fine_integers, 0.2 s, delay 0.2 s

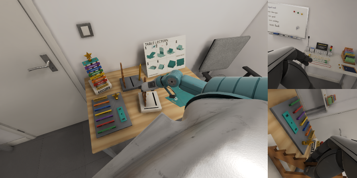R 356 -384 959, 45 -27 -85, 54 84 2, 3, tips 15 36 124, 21 55 125, 4 55 125. L 381 485 1344, 75 14 -64, 15 -99 -4, 96, tips 15 12 123, 21 -106 124, 4 -106 125. Base. Head -42 51. Camera 90 -51 1480, 47 -42 -77, -67 -75 0
35596,-38412,95890,7469,24970,-1813,334,1504,3626,12409,2088,5463,12545,373,5459,12534,38141,48458,134412,-27531,-1859,-12736,9600,1514,1195,12311,2122,-10563,12425,405,-10617,12530,0,0,0,-7290,8865

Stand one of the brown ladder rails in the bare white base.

36044,-38730,95218,7609,25285,-1663,0,1604,4719,12044,2034,4702,12266,405,5052,12351,38125,48438,134448,-27531,-1859,-12741,9600,1513,1192,12311,2123,-10561,12426,405,-10614,12531,1,1,0,-7287,8866
